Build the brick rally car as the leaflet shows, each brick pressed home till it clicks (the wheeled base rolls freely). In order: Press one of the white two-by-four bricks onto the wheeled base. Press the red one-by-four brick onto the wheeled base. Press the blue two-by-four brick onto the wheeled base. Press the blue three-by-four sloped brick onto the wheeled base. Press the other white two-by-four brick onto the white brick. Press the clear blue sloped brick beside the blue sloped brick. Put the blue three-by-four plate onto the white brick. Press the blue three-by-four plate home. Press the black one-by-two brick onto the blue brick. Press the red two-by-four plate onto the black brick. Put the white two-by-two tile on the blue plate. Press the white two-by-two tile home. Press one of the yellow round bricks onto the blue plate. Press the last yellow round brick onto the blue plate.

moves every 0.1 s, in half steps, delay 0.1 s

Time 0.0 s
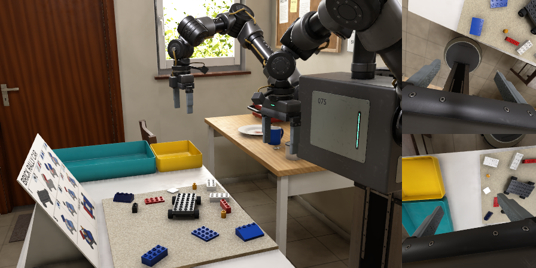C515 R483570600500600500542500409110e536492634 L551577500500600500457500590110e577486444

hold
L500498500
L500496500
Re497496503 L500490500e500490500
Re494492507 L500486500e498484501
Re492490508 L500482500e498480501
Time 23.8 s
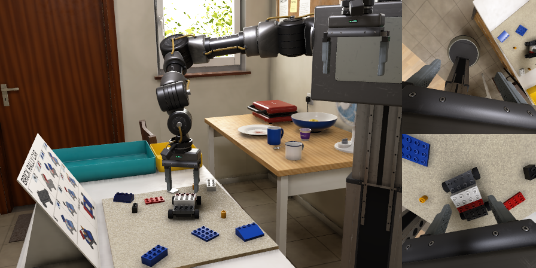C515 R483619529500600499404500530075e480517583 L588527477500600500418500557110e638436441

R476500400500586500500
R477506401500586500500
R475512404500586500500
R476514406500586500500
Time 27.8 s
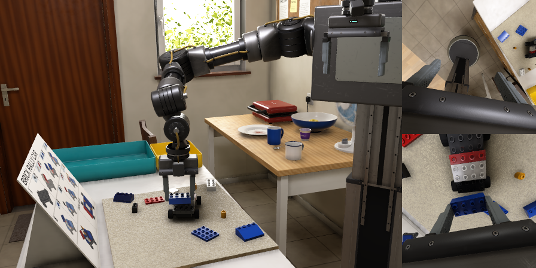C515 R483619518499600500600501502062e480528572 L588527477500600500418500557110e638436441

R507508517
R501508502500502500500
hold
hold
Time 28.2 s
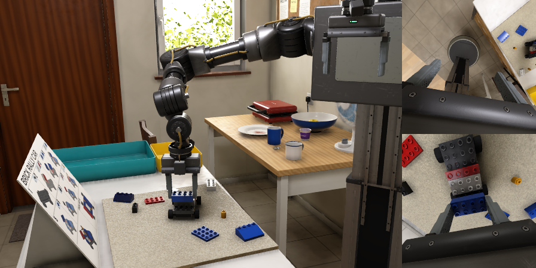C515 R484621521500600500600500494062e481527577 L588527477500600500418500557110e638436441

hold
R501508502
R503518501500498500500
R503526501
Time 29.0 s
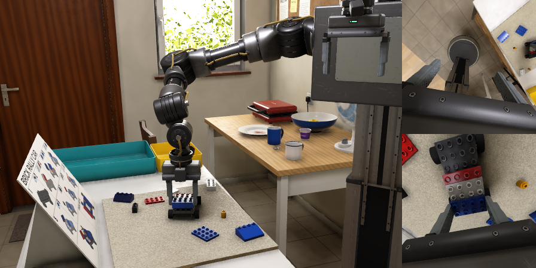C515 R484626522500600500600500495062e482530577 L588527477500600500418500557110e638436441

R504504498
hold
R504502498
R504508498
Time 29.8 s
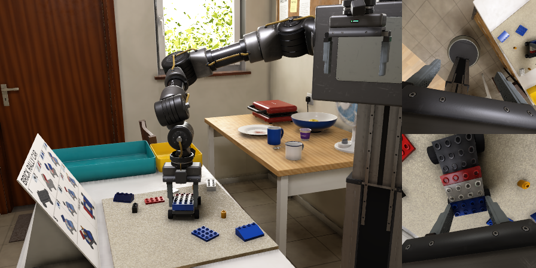C515 R484628522499600499600501495062e482531576 L589527477500600500418500557110e638436441

hold
hold
hold
hold
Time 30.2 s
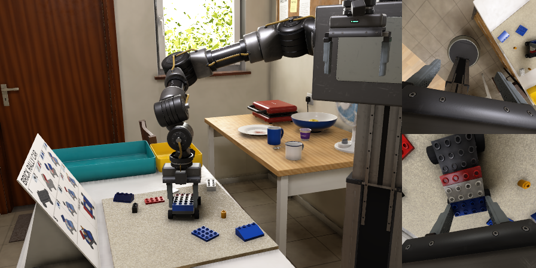C515 R484628522500600499600500495062e482531576 L588527477500600500418500557110e638436441

hold
R502512504
R502502504502500499513
R502500504
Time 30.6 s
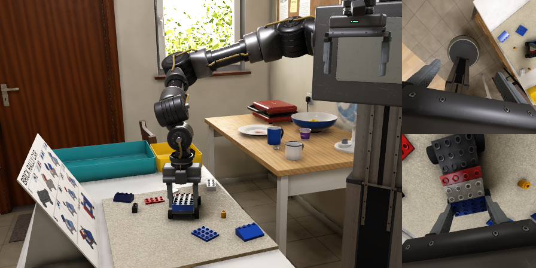C515 R484628522500600500600500495062e482531576 L588527477500600500418500557110e638436441

hold
hold
R502496499
R500478500
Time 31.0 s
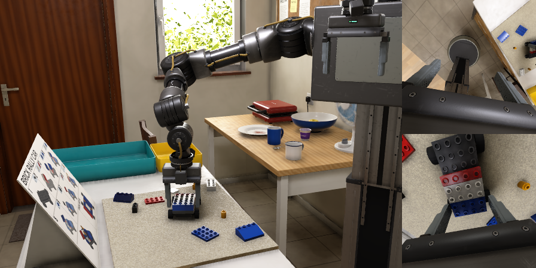C515 R484628522500600500600500495075e482531576 L588527477500600500418500557110e638436441

R505460496500498500500
R534448477500488500500
R571452458500478500505e491484456
R601474436500468500500e488484418
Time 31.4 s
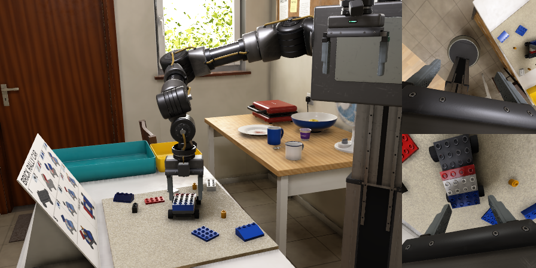C515 R488620520500600500600500500075e481529576 L587527477500600500418500557110e638436441

R612500430500464500500e492492393
R617520428502462499500e502506374
R616530430502462499500e513518369
R612538432500464500500e525534373
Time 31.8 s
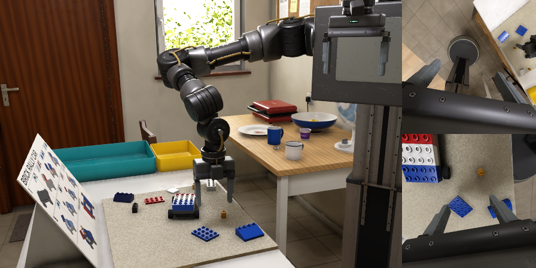C515 R510621506500600500597500524080e480528557 L588527477500600500418500557110e638436441

R602542438500466500500e535542386
R582538453499474498500
R556528468499482498500
R528516484
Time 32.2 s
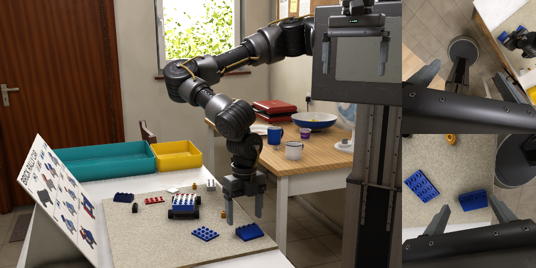C515 R529628496500600500590500544080e487535534 L588527477500600500418500557110e638436441

hold
hold
R499500503500500500500
hold
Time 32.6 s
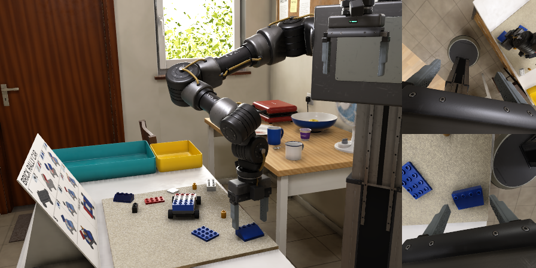C515 R531630494500600500589500546080e489537531 L588527477500600500418500557110e638436441

R500508500
R500520500
R498528501
R498528501
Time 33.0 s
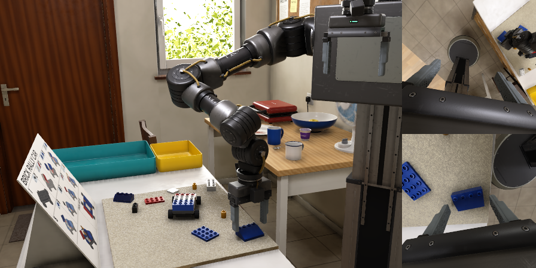C515 R531632494500600500589500546080e489538531 L588527477500600500418500557110e638436441

R500522500
R500514500
R502508499500500500460
R500502500500500500460
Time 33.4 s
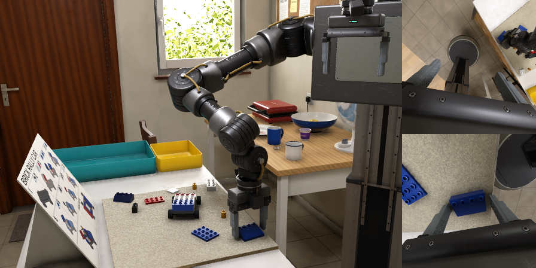C515 R531636494500600500589500546080e490541531 L588527477500600500418500557110e638436441

R500500500500500500460
R500500500500500500460
R500500500500500500460
R500500500500500500490
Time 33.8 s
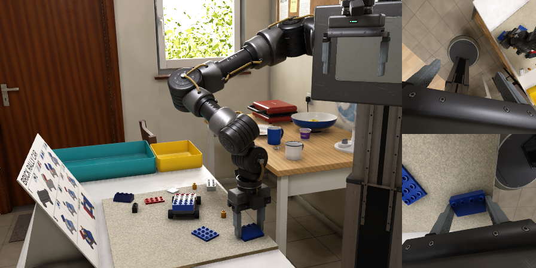C515 R531636494500600500589500546062e490541531 L588527477500600500418500557110e638436441

R497492503500494500490
R491478510500484500490
R479466524500466500500
R465458541500442500500
R455456553500424500500
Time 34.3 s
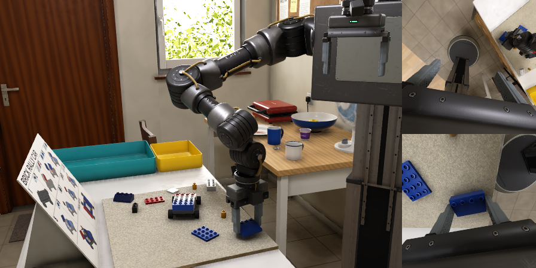C515 R529633496500600500583500555062e488538534 L588527477500600500418500557110e638436441

R450456557500418500500e468450569
R450460557500416500500e473452572
R448462556500414500500e478452576
R450466557500414500500
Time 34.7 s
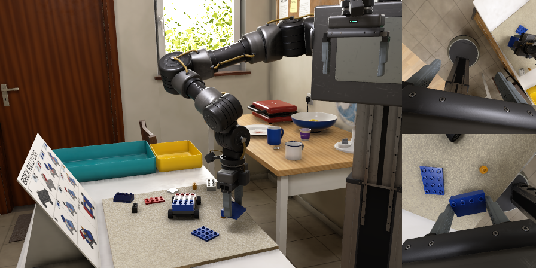C515 R519624507500600500543500591062e482529547 L588527477500600500418500557110e638436441

R450468557500414500500
R448472558500414500500
R448476558500414500500
R448478558501414502500
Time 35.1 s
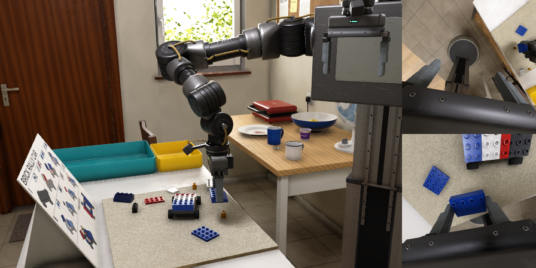C515 R509618518500600500485500599062e479521564 L588527477500600500418500557110e638436441

R450482557501414502500
R449486556500414500500
R449492556500414500500
R448500556500414500500
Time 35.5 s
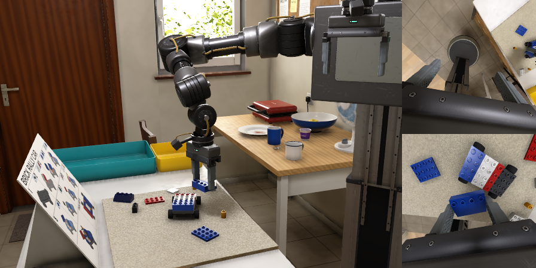C515 R499614530500600500433500574062e480517580 L588527477500600500418500557110e638436441

R448512558501414502500
R452522552500420500500e513488547
R460532545500434500500
R473530529500454500500
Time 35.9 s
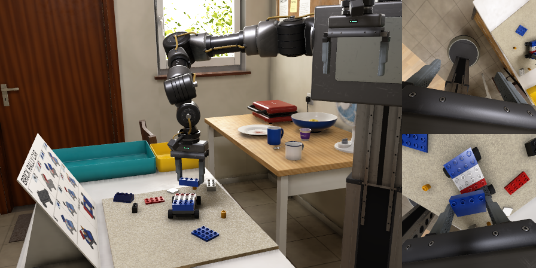C515 R489616541500600500403500525062e483515592 L588527477500600500418500557110e638436441

R489524515
R497512503
hold
hold
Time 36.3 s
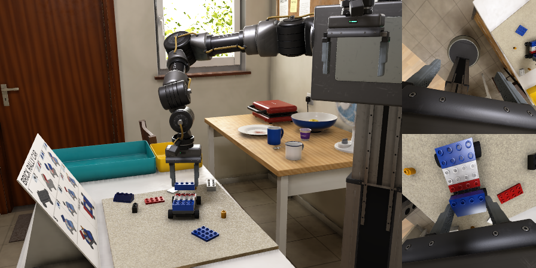C515 R485621544500600500400500506062e483515594 L588527477500600500418500557110e638436441

R502500499500498500500
hold
hold
R500508500
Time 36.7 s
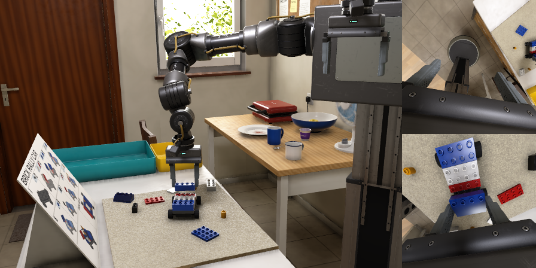C515 R485621544500600500400500505062e483515594 L588527477500600500418500557110e638436441

R501516497
R500526496
R500528494
R500524496
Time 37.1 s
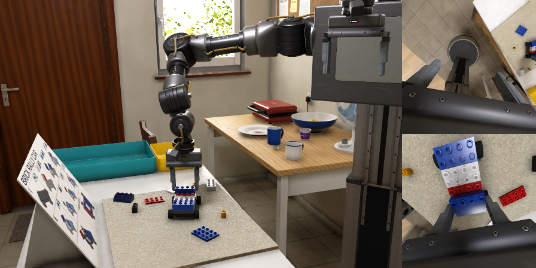C515 R485625544500600500400500505062e483517592 L588527477500600500418500557110e638436441

R501514497
R502506499
R504502500
hold
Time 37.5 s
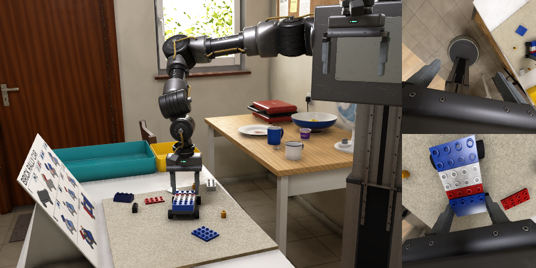C515 R485627543500600500400500505062e483518590 L588527477500600500418500557110e638436441

R504504500
R503512501
R501520502
R500528504
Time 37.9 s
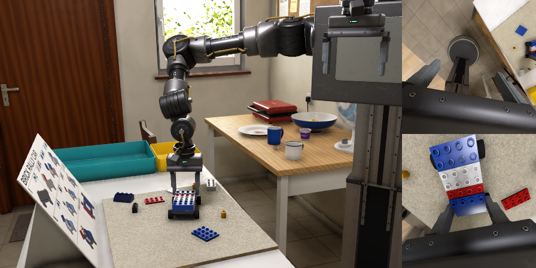C515 R485627543500600500400500505062e483518590 L588527477500600500418500557110e638436441

R500536504
R500536504
hold
R500532506
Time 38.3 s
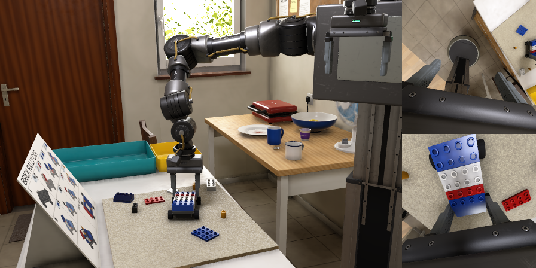C515 R485628543499600500400499505062e482519589 L589527477500600500418500557110e637436441

hold
hold
R500516506
R500504506501500497513
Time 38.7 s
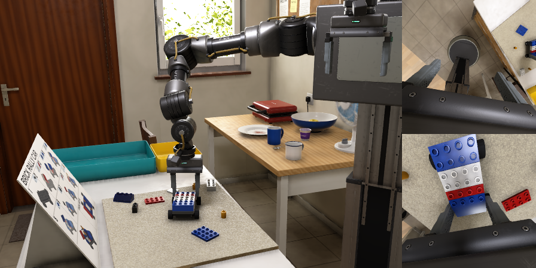C515 R485628543499600500400499505062e482519590 L589527477500600500418500557110e637436441

R500500504
hold
hold
R504494498
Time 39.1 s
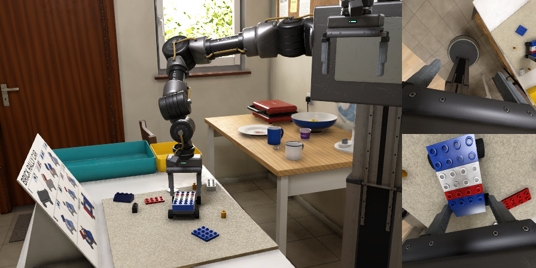C515 R485628544500600500400500505075e483519590 L587527477500600500418500557110e638436441

R502478499
R502460504500504500500
R512450523500526500500
R527450545500554500505
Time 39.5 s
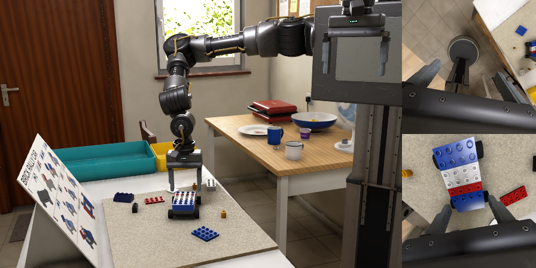C515 R485623544500600500400500507075e483517592 L588527477500600500418500557110e638436441

R538470560500574500500
R542492569500582500500
R543510573500584500500
R542518571500586500500
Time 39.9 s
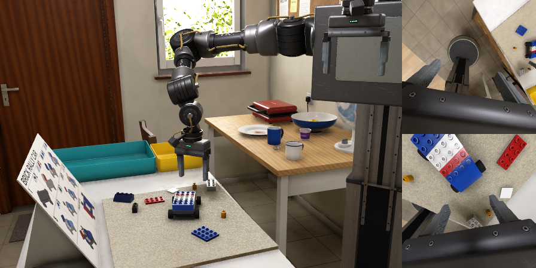C515 R492618556500600500416500554080e488513604 L588527477500600500418500557110e638436441

R542524569500586500500
R542530569500586500500
R542534569500584500500
R538536566500578500500
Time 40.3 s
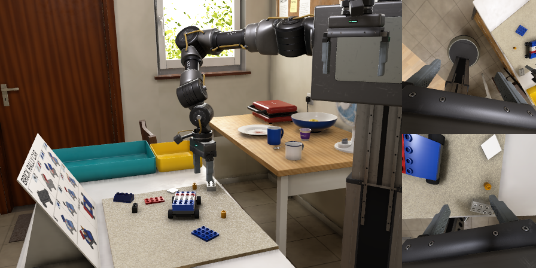C515 R500623570500600500461500592080e493511614 L588527477500600500418500557110e638436441

R530532552500562500500e515496522
R522526537500544500500
R510514518500524500500
hold
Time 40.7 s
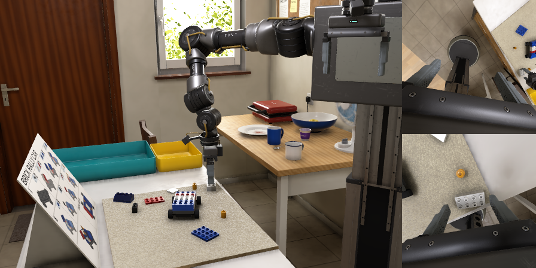C515 R506629580500600500499500600080e496511618 L588527477500600500418500557110e638436441

hold
R502500499
hold
R502508499
R501520497
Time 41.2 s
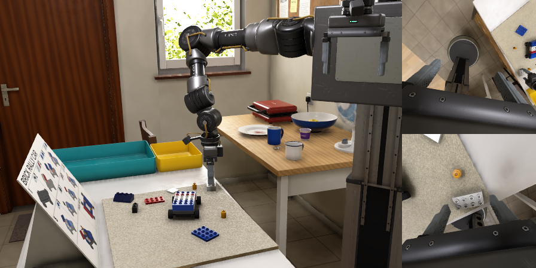C515 R506630580500600501501499600080e496511618 L588527477500600500418500557110e638436441

R501528497
R499528498
R500520500
R503512501
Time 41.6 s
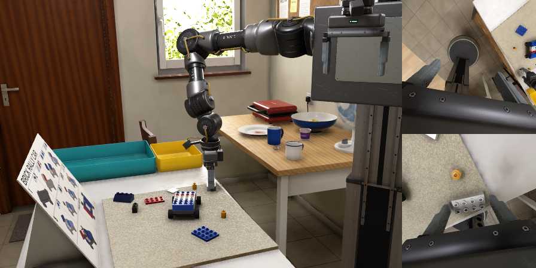C515 R506634580500600501500499600080e494513615 L588527477500600500418500557110e638436441

R502506499498500501460
R500502500498500501460
R500500500500500500460
R500500500500500500460
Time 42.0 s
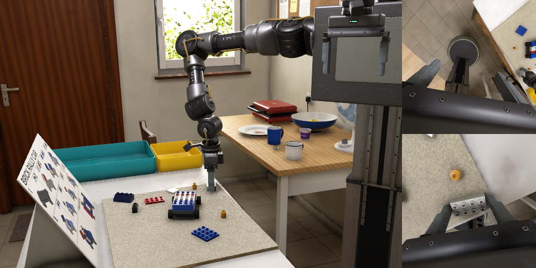C515 R506636580500600500500500600068e493514614 L588527477500600500418500557110e638436441

R499500498500500500490
R500500500500500500490
R502488499500500500490
R502468499
